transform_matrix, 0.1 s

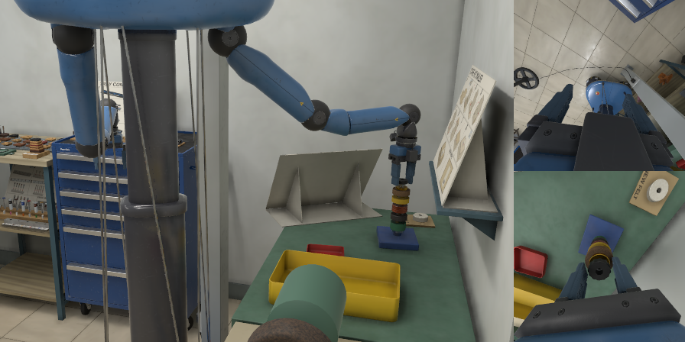R 122 -809 1043, 0 1 -100, 27 -96 -1, 47. L 523 199 1006, 0 0 -100, 0 -100 0, 94. Base. Camera -1531 -89 1568, 95 -13 -28, -13 -99 2
right matrix: 0.962 0.273 -0.002 0.122 0.273 -0.962 0.007 -0.809 0.000 -0.008 -1.000 1.043; gripper: 0.047
left matrix: 1.000 0.000 0.000 0.523 0.000 -1.000 0.000 0.199 0.000 0.000 -1.000 1.006; gripper: 0.094
base: 0.000 0.000 0.000

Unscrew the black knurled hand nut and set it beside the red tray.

right matrix: 0.974 -0.227 -0.001 0.122 -0.227 -0.974 -0.001 -0.810 -0.001 0.001 -1.000 1.042
